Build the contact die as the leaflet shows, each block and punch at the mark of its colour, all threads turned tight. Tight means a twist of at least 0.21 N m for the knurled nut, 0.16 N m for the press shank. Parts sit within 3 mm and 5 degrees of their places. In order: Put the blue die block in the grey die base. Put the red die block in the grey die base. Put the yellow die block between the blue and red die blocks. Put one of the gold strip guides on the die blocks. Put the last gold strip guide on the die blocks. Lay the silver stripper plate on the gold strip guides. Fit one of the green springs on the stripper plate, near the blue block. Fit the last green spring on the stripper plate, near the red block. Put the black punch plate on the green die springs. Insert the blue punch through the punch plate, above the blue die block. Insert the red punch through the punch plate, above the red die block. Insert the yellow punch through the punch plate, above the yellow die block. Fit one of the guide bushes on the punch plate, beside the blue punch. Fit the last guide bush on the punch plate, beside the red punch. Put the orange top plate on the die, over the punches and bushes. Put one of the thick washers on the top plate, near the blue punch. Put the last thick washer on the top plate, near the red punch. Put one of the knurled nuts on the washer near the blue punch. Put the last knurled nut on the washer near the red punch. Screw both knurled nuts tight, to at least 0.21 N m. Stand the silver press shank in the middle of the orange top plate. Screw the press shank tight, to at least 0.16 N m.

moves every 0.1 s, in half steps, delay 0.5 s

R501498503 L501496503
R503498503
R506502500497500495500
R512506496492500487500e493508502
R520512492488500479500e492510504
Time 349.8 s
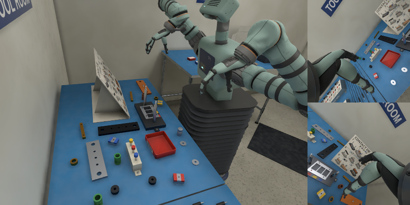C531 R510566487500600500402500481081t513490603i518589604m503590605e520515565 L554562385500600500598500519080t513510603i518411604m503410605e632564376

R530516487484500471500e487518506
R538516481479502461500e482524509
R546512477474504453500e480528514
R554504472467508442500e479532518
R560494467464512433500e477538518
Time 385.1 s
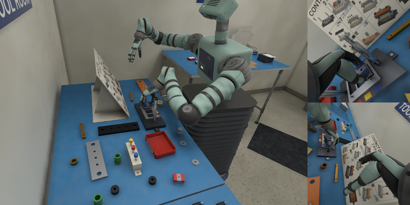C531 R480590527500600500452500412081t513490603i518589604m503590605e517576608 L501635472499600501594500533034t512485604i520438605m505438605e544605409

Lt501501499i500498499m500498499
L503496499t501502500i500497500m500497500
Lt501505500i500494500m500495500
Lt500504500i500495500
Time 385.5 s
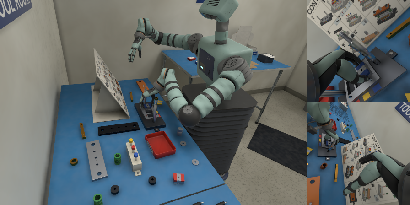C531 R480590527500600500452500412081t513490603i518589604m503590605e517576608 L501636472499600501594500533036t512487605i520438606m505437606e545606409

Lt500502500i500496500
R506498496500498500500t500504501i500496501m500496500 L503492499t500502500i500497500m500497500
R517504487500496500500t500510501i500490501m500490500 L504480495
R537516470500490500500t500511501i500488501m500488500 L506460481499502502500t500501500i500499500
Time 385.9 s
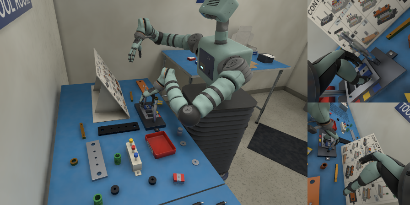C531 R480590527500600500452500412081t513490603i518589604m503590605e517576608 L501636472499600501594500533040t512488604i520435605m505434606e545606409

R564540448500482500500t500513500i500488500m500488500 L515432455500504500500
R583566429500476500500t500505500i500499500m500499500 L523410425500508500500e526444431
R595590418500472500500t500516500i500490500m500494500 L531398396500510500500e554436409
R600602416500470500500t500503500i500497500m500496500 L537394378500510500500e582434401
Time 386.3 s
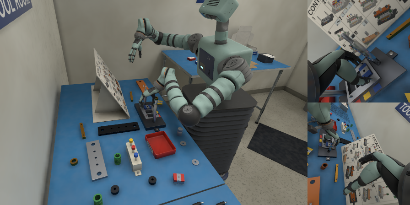C531 R481590526500600500453500412081t513492604i518586605m503587605e517576608 L501635472499600501594500533049t512492604i520430605m505430606e545605409

R600606418500470500500t500502500m500495500 L541400372499512497500e604440406
R591602425498474499500i500500499m500497500 L541418372498512499500e622458421
R572596442498480499500 L539444374498512499500e633484437
R548580464500486500500 L539468374498512499500e632508460
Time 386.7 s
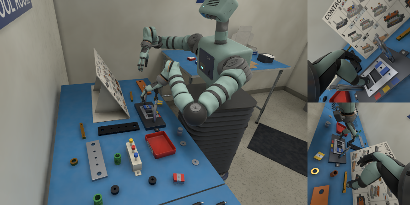C531 R495602514500600500466500406059t513504605i518576606m503577605e515582604 L504620460499600501596501529050t512492604i520429605m505429606e547597399

R524556485500492500500 L537486373498512499500e623534480
R508532496 L537502373498512499500e606560500
L537520373498512499500e587580517
L537544371498510499500e569594532
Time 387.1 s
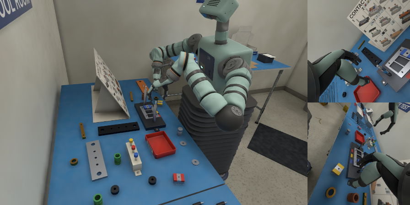C531 R515626497500600500486500401050t513509605i518571605m504572605e515602591 L512601432499600501598501520050t512492604i520429605m505429606e570584379

L540572370496510499500e555602548
L540594374496510499500e540600558
L537604384496510499500e524586559
L532606401496508499500e508568551
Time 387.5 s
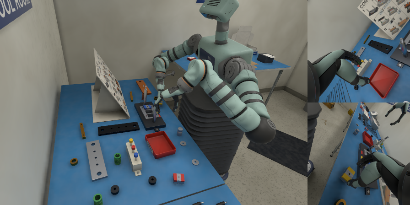C531 R520637493500600500491500400050t513508605i518570605m504571605e520613586 L520600404499600502599501511050t512492604i520429605m505429606e597591374

L524594430498506499500e498552544
L516576459e495538534
R501498503 L508548484e494524523
L503522497
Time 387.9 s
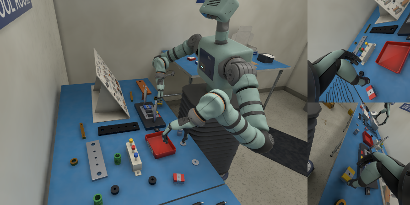C531 R520637493500600500491500400050t513508605i518570605m504571605e520613586 L528616377499600502600501502050t512492604i520429605m505429606e609613383

L501506503
L501500503498500499500
hold
hold
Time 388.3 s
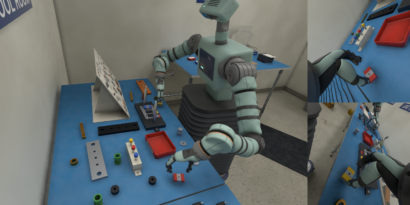C531 R520637493500600500491500400050t513508605i518570605m504571605e520613586 L532635363499600502600501498050t512492604i520429605m505429606e610625393

hold
hold
L501494504
hold
hold
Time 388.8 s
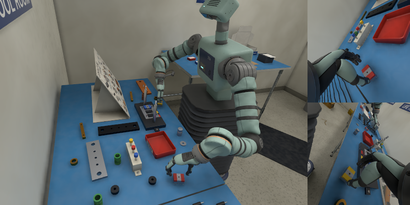C531 R520637493500600500491500400050t513508605i518570605m504571605e520613586 L532637363500600500600500498050t512492604i520429605m505429606e610626395

L503496503
L506498502
L506508502
L506520502
L503526503
L501526503
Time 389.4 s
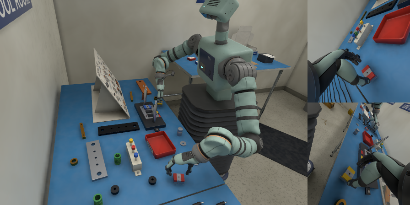C531 R520637493500600500491500400050t513508605i518570605m504571605e520613586 L532637363500600500600500498050t512492604i520429605m505429606e610626395

L501516503
hold
hold
L502496501t500497500i500502500m500503500
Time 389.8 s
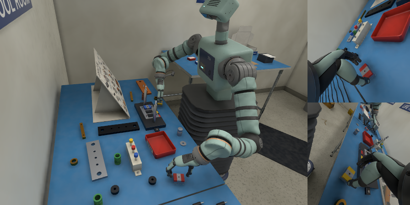C531 R520637493500600500491500400050t513508605i518570605m504571605e520613586 L533641363500600500600500498050t512492604i520429605m505429606e611627396

Lt500494500i500505500m500505500
Lm500505500
Lt500495500i500505500m500505500
Lt500496500i500505500m500506500
Lt500501500i500505500m500506500
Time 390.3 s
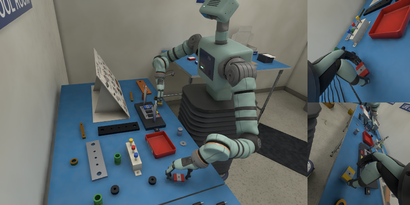C531 R520637493500600500491500400050t513508605i518570605m504571605e520613586 L533644363500600500600500498050t512492604i520429605m505429606e611629398

Li500503500m500501500
Lt501490499i500504499m500505498
Lt502478495i499508498m500509496
Lt503471492i499512497m500512495
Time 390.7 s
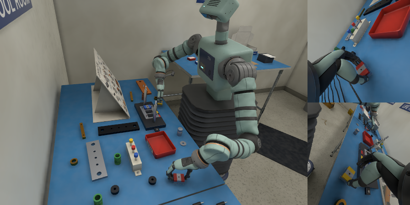C531 R520637493500600500491500400050t513508605i518570605m504571605e520613586 L533644363500600500600500498039t512487604i520435606m505435606e611629398

hold
Lt502473492i499514497m499514496
hold
Li498514497
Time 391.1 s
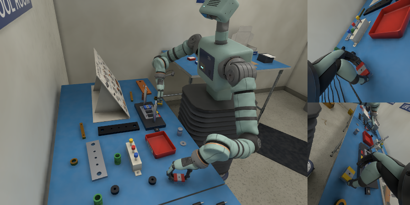C531 R520637493500600500491500400050t513508605i518570605m504571605e520613586 L533644363500600500600500498036t513487604i520438605m505438605e611629398

hold
L501494503
L500482506
L497466514e497492490
L492438537500496500500e498484482
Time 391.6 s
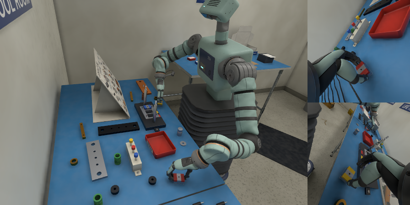C531 R520637493500600500491500400050t513508605i518570605m504571605e520613586 L533644363500600500600500498034t513485604i520438605m505438605e611629398

L484412566500492500500e498472470
L475394597500490500500e491458457
L468386618500488500500e477438444
L465384628502486501500e458414431
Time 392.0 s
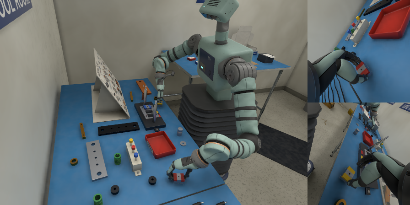C531 R520637493500600500491500400050t513508605i518570605m504571605e520613586 L533643364500600500600500498034t513485604i520438605m505438605e611629398

L464388631502486501500e438390426
L464408631502488501500e420378437
L466428630502486501500e407376456
L466454630504486501500e392394482
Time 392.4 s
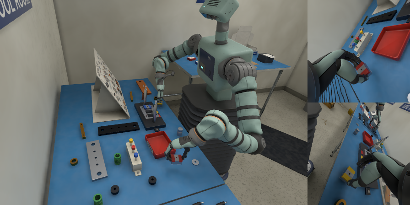C531 R520637493500600500491500400050t513508605i518570605m504571605e520613586 L529626377500600500600500503034t513485604i520438605m505438605e611623392

L467476628504486501500e377422509
L467490628502486501500e360446533
L465498628502486501500e357462555
L468518620501488503500e374482567
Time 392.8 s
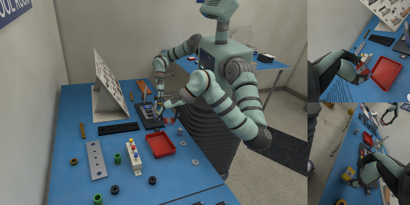C531 R520637493500600500491500400050t513508605i518570605m504571605e520613586 L521604404500600499599500513034t513485604i520438605m505438605e598600377

L474542603501490503500e400510570
L484570573502492501500e442550554
L492590542e483584538
L498596518
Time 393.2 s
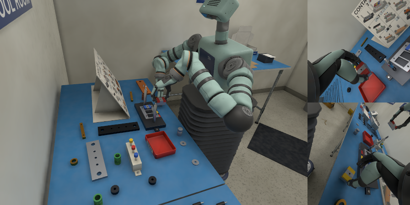C531 R520637493500600500491500400050t513508605i518570605m504571605e520613586 L513600432501600500597499525034t513485604i520438605m505438605e572581377

L502590507
L504566501
L504540501
L501516503t501473492
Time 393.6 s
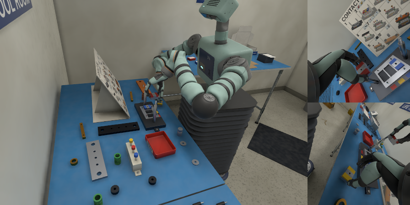C531 R520637493500600500491500400050t513508605i518570605m504571605e520613586 L507610453500600500595500533034t513485604i520438605m505438605e550582391

L501502503
hold
hold
R504496501
